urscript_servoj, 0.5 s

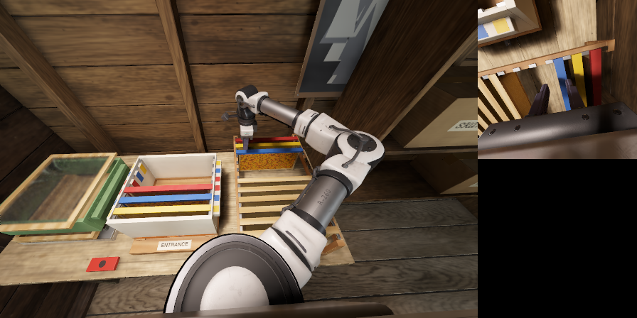R joints 55 97 -91 96 -83 88 -48, 769 -61 233, 0 0 -100, 100 -1 0, 32. Torso joints 683. Base. Camera 248 -4 732, 65 -4 -76, -5 -100 0
servoj([0.9564, 1.6879, -1.5933, 1.6786, -1.4551, 1.5332, -0.8452])
rq_move(180)
set_torso([0.683])
set_base([0.000, 0.000, 0.0000])

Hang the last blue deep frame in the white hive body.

servoj([0.9488, 1.6837, -1.5998, 1.6281, -1.4634, 1.5312, -0.8886])
set_base([0.000, 0.000, 0.0002])
